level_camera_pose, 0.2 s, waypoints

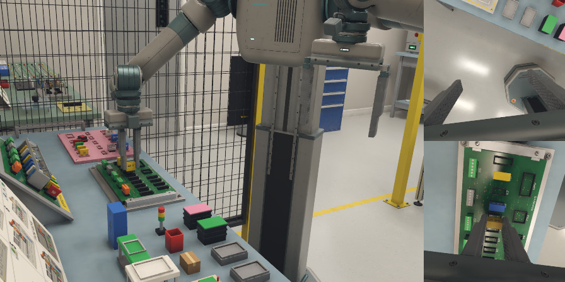R -225 452 1156, 0 100 0, 88 0 48, 28. L 266 216 819, 0 100 0, -86 0 52, 128. Base. Camera 514, 1 30 95, 100 -4 0
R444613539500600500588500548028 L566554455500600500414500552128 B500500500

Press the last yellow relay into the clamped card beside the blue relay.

R444613539501600500588500548000
